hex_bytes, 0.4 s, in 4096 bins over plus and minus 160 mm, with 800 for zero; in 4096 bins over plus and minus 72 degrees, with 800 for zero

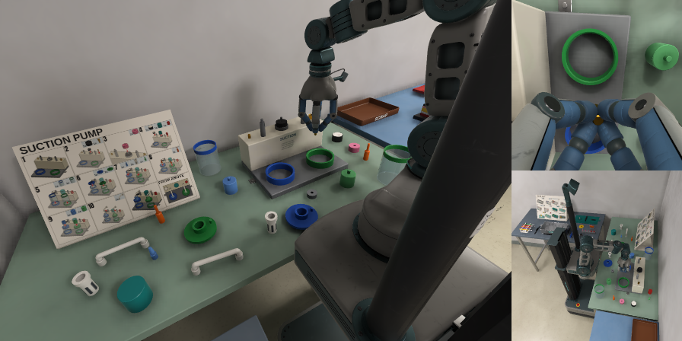R 163 356 704, -1 100 -1, -27 -1 -96, 6, tips 0 -13 156, 14 0 158, 0 13 158, -11 0 158. Base. Camera 534, -5 59 81, 100 9 0

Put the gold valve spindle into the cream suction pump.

77D3226148088027C7FFF800800800800800800800800800800800800800800800
